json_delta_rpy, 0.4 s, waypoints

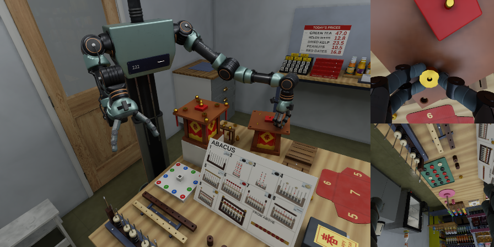R 542 -238 398, 56 0 -83, 0 100 0, 126, tips 0 -75 146, 12 74 147, -12 74 147. L 577 511 193, 0 0 -100, -2 100 0, 12, tips 0 14 144, 12 -16 146, -12 -15 145. Base. Camera 1142 -350 795, -76 39 -52, 50 86 -8

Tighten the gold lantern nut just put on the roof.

{"right": {"position": {"x": -0.8, "y": -0.2, "z": 0.3}, "index": {"index_x": 0.0, "index_y": -0.1, "index_z": 0.0}, "middle": {"middle_x": 0.0, "middle_y": -0.1, "middle_z": 0.0}}, "left": {"position": {"x": -1.0, "y": 1.0, "z": 1.3}, "rotation": {"roll": 0.5, "pitch": 0.3, "yaw": 1.0}, "grip": 0.17, "thumb": {"thumb_x": 0.0, "thumb_y": 5.2, "thumb_z": 0.5}, "index": {"index_x": 0.0, "index_y": -4.7, "index_z": -0.1}, "middle": {"middle_x": 0.0, "middle_y": -4.7, "middle_z": 0.0}}}
